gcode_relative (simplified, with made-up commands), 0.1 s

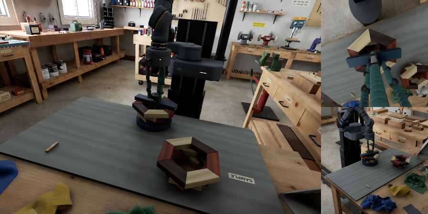R 409 -62 153, 0 0 -100, -45 90 0, 41. Base. Camera 1058 161 459, -85 -26 -47, -33 94 8

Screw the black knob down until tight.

G91 G1 X0.0 Y0.0 Z0.0 A0.0 B0.0 C3.9 S51.5
